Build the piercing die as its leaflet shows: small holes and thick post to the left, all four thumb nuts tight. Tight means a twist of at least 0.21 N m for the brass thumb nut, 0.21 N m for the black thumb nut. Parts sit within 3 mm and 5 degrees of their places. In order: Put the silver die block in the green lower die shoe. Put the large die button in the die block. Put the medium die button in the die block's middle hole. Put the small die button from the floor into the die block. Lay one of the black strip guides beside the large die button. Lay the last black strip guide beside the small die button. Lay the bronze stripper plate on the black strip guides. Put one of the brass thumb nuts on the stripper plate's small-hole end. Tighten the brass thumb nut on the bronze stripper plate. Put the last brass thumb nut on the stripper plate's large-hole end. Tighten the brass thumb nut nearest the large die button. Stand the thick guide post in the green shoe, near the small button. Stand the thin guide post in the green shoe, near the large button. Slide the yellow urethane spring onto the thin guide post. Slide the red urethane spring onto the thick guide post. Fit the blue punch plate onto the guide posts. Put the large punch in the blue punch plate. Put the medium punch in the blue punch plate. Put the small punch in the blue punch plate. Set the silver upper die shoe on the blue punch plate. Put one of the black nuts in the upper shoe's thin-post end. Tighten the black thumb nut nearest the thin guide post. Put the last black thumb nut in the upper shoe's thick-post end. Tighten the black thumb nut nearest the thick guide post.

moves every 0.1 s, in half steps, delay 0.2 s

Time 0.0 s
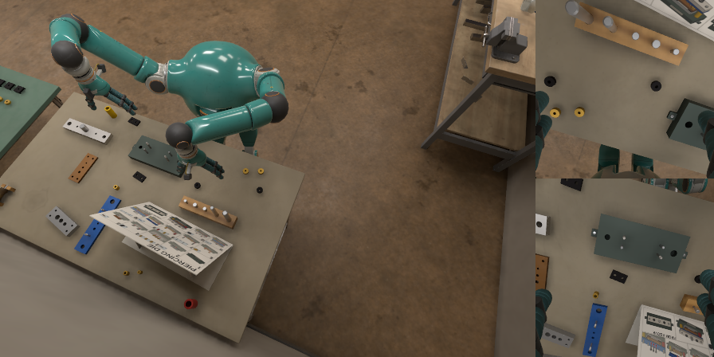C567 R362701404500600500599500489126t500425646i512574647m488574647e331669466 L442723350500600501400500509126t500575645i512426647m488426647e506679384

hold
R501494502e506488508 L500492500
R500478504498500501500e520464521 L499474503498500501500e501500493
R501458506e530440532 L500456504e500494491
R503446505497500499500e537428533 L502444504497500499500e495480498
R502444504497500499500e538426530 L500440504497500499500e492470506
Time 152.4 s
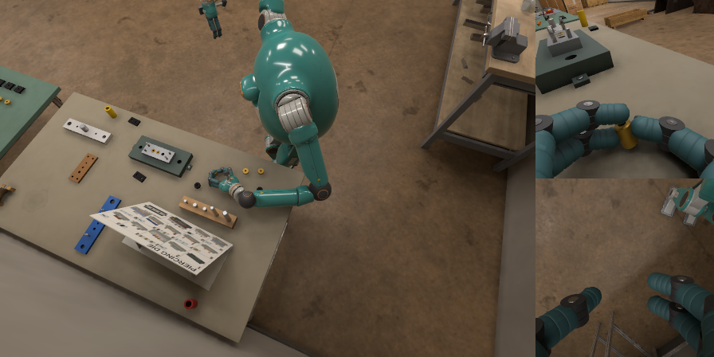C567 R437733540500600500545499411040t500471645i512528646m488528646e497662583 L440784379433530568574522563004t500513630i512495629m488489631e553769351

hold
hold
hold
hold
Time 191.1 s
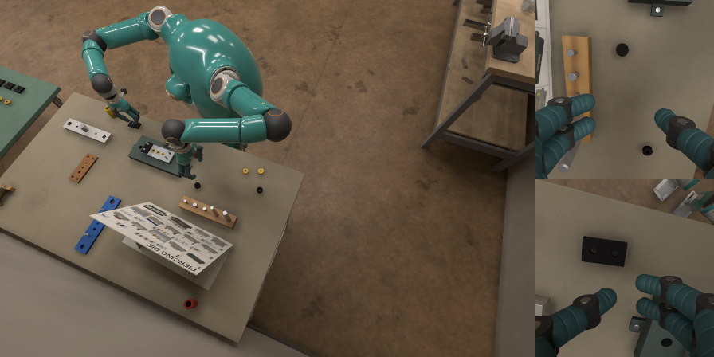C567 R341767438499600499599501490016t500484641i512517644m488517644e311717507 L433732360501600500538500593052t500535646i512466646m488466647e508675365

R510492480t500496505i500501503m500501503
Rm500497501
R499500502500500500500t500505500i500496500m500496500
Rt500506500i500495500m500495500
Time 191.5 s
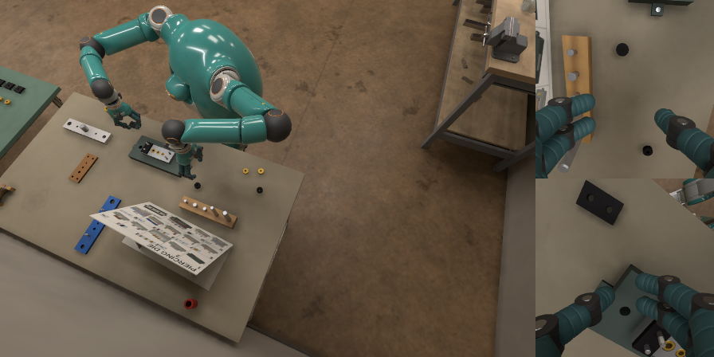C567 R348761426499600500596501527018t500483645i512517646m488517646e314714493 L434733360501600500538500593052t500535646i512466646m488466647e508675365

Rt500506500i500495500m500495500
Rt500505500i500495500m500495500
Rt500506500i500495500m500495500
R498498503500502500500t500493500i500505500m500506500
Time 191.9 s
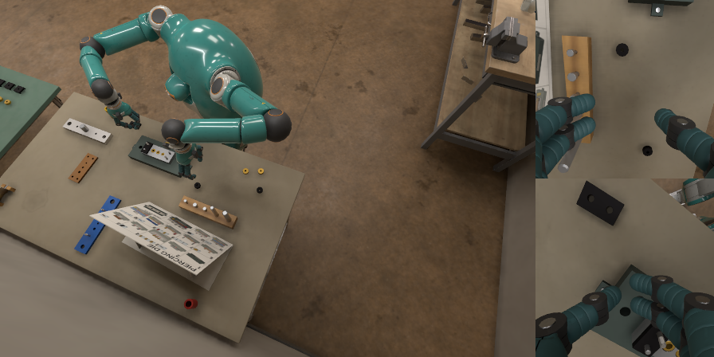C567 R348761427499600500596501527005t500489646i512512647m488511647e314714493 L434733360501600500538500593052t500535646i512466646m488466647e508675365

R493488512500510500500t500483500i500515500m500515500
R485488523500522500500t500475500i500523500m500523500
R470512542500538500500t500475500i500525500m500525500
R461536558501548498500
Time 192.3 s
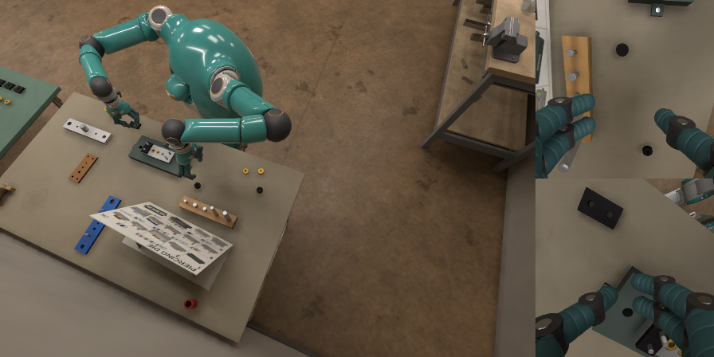C567 R347759428499600500598501522019t500481646i512517647m488517647e314713494 L433733360501600500538500593052t500535646i512466646m488466647e508675365

R459548560501552498500
R464550553500548500500
R472546544500538500500
R480532530500526500500
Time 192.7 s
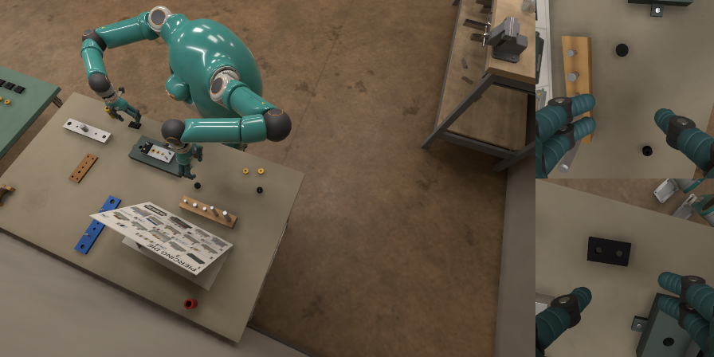C567 R338767440500600500599500486060t500461646i512538647m488538647e311716508 L433732360501600500538500593052t500535646i512466646m488466647e508675365

R492516514
R498504503
hold
hold
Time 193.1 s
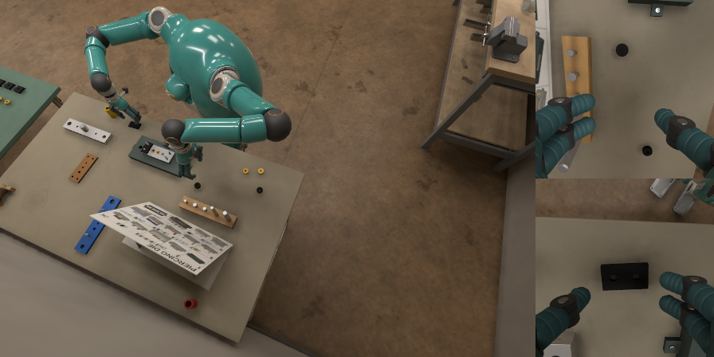C567 R335773446500600500596500471061t500461646i512539647m488539647e311720517 L433732360501600500538500593052t500535646i512466646m488466647e508675365

R501522498500502500500
R501544498
R502542501
R500528500
R500520500
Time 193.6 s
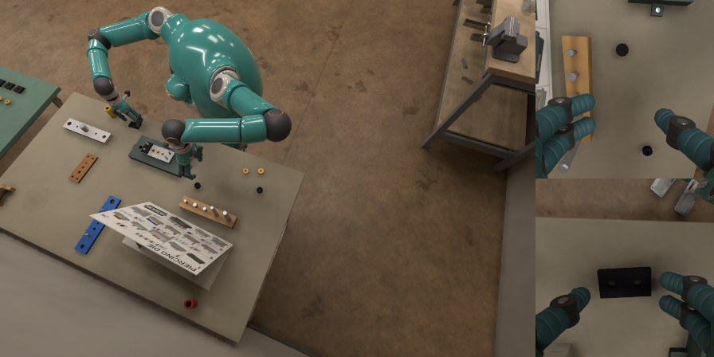C567 R335779445500600500595500470061t500461646i512539647m488539647e311722517 L433733360501600500538500593052t500535646i512466646m488466647e508675365

R500514500
R501506498
hold
R500500500
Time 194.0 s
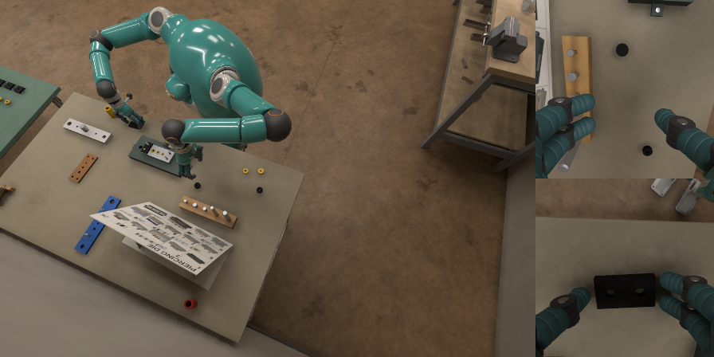C567 R335783445500600500595500470061t500461646i512539647m488539647e312725517 L433732360501600500538500593052t500535646i512466646m488466647e508675365

hold
Rt500504500i500496500m500496500
Rt500505500i500495500m500495500
Rt500505500i500495500m500495500
Rt500506500i500495500m500495500
Rt500506500i500495500m500495500
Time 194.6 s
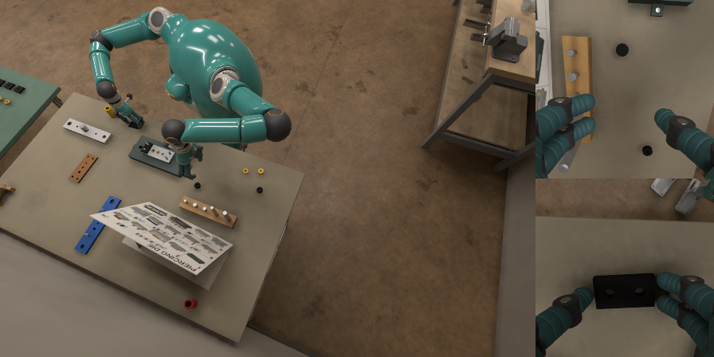C567 R335783445500600500595500470056t500463646i512536647m488536647e312725517 L433732360501600500538500593052t500535646i512466646m488466647e508675365

Rt500501500i500495500m500495500
Rt500506498i500496499m500496499
Rt500507498
Rt500508498i500496499m500496499
R500500500
R500498500t500505500i500496500m500496500
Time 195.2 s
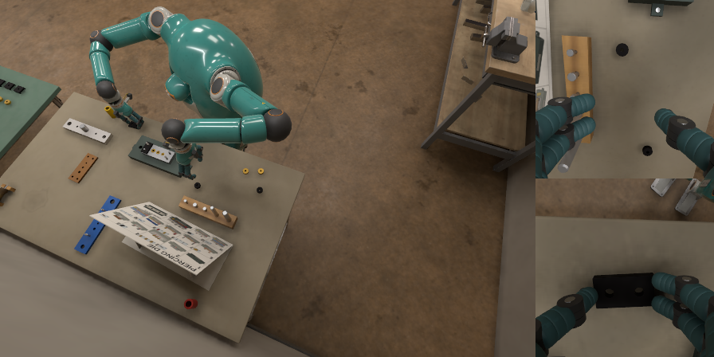C567 R335782445500600500595500470046t500468645i512531646m488531646e312725517 L434732360501600500538500593052t500535646i512466646m488466647e508675365

Rt500504500i500495500m500495500
Rt500505499i500494499m500494499
Rt500506499
Ri500494499m500494499
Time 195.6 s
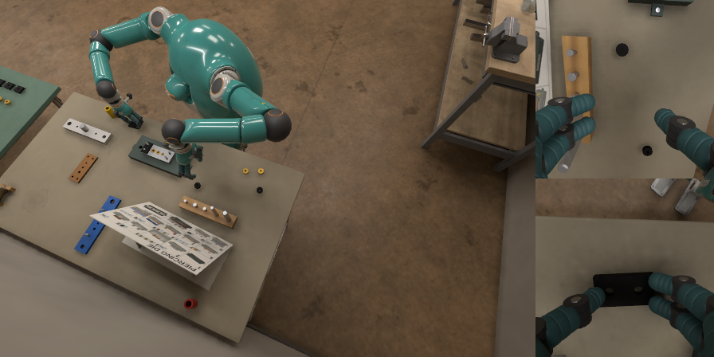C567 R335782445500600500595500470037t500474645i512528646m488528646e312725517 L433733360501600500538500593052t500535646i512466646m488466647e508675365

Rt500507498i500493499
Rt500508498m500493499
Rt500509497i500492498m500492498
R499500502t500510497i500491498
Rt500511497m500491498
R500500500t500512497i500490498m500490498
Rt500513496
Rt500514495i500489497m500489497
R500498500
R499494502t500516495i500488497m500488497
R499486502
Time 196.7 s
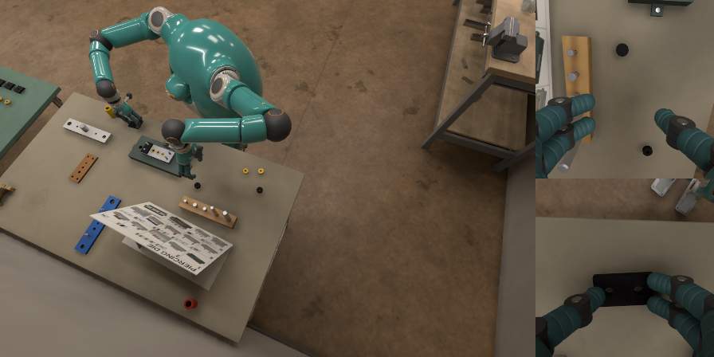C567 R335782445500600500595500470037t500474645i512528646m488528646e312724517 L433732360501600500538500593052t500535646i512466646m488466647e508675365

R501478498t500517494i500486496m500486496
R506468492500494500500
R512458481500482500500t500519493i500485496m500485496
R524448458500464500500
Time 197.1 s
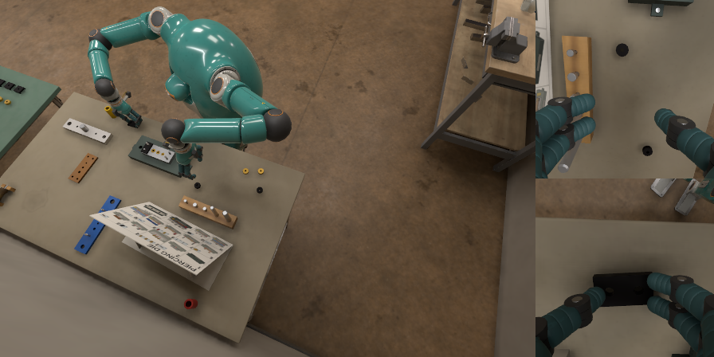C567 R335779446500600500595500470037t500474645i512528646m488528646e311723517 L433732360501600500538500593052t500535646i512466646m488466647e508675365

R536444440500448500500t500521492i500483495m500484495
R544446430500438500500
R546450427500434500500t500522492i500482495m500482495
R547454425500432500500t500523491
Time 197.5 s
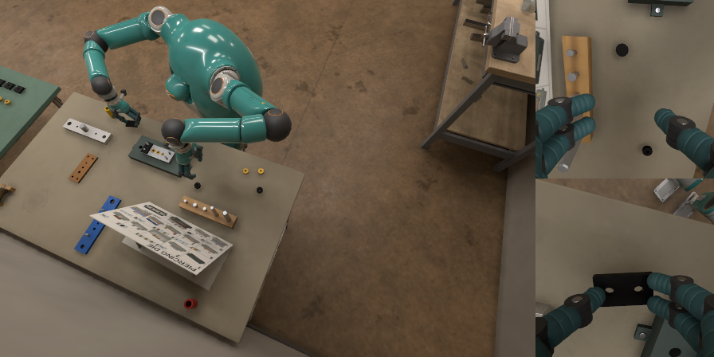C567 R340768437500600500600500495037t500474645i512528646m488528646e311718506 L433732360501600500538500593052t500535646i512466646m488466647e508675365

R546460427499434502500t500524490i500481494m500481494
R539470439497446500500
R530478455498460499500t500525489i500480493m500480493
R515488477500478500500
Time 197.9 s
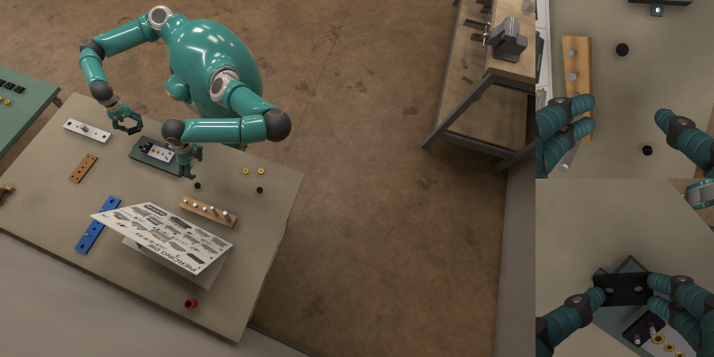C567 R350758421500600500590500544037t500474645i512528646m488528646e316713487 L433732360501600500538500593052t500535646i512466646m488466647e508675365

R505496494
hold
R500500500498500499500
hold
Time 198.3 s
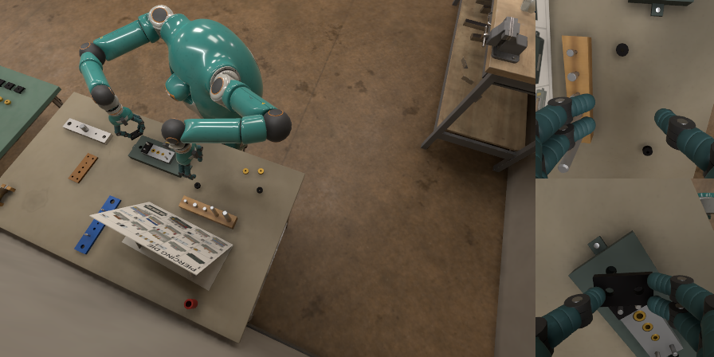C567 R354756415500600500580500561037t500474645i512528646m488528646e319711480 L433733360501600500538500593052t500535646i512466646m488466647e508675365

B500500501
B500499507
B499496520
B498493535
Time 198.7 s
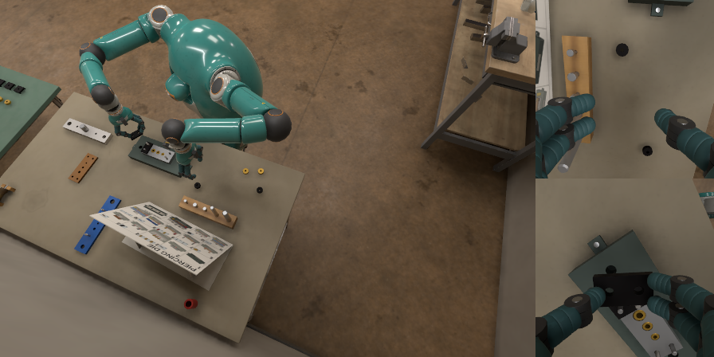C567 R354756415500600500579500561037t500474645i512528646m488528646e319711480 L434733360501600500538500593052t500535646i512466646m488466647e508675365

B497490548
B497489558
B497487565
B497486570
